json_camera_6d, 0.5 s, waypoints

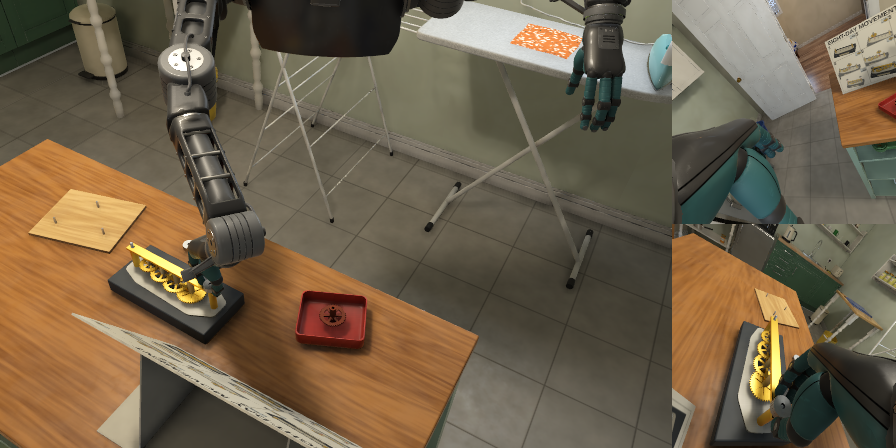R -230 110 1052, -3 73 68, -57 -57 59, 24, tips 13 27 123, 24 66 125, 6 66 125, -10 42 57. L 434 -211 1026, -3 73 68, 3 -68 73, 96, tips 15 12 123, 21 -106 124, 4 -106 125, -13 -107 122. Base. Camera 906, 3 -73 -68
{"right": {"position": [-0.230, 0.110, 1.052], "rotation": [-0.820, 0.369, -0.438, -0.572, -0.569, 0.591], "gripper": 0.024, "thumb": [0.013, 0.027, 0.123], "index": [0.024, 0.066, 0.125], "middle": [0.006, 0.066, 0.125], "ring": [-0.010, 0.042, 0.057]}, "left": {"position": [0.434, -0.211, 1.026], "rotation": [-0.999, -0.047, 0.002, 0.033, -0.679, 0.733], "gripper": 0.096, "thumb": [0.015, 0.012, 0.123], "index": [0.021, -0.106, 0.124], "middle": [0.004, -0.106, 0.125], "ring": [-0.013, -0.107, 0.122]}, "base": [0.000, 0.000, 0.000]}

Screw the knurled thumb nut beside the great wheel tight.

{"right": {"position": [-0.228, 0.110, 1.052], "rotation": [-0.679, 0.483, -0.553, -0.734, -0.477, 0.484], "gripper": 0.030, "thumb": [0.015, 0.024, 0.124], "index": [0.024, 0.069, 0.125], "middle": [0.006, 0.070, 0.125], "ring": [-0.010, 0.040, 0.065]}, "left": {"position": [0.434, -0.211, 1.025], "rotation": [-0.999, -0.046, 0.002, 0.033, -0.680, 0.733], "gripper": 0.096, "thumb": [0.015, 0.012, 0.123], "index": [0.021, -0.106, 0.124], "middle": [0.004, -0.106, 0.125], "ring": [-0.013, -0.107, 0.122]}, "base": [0.000, 0.000, 0.000]}
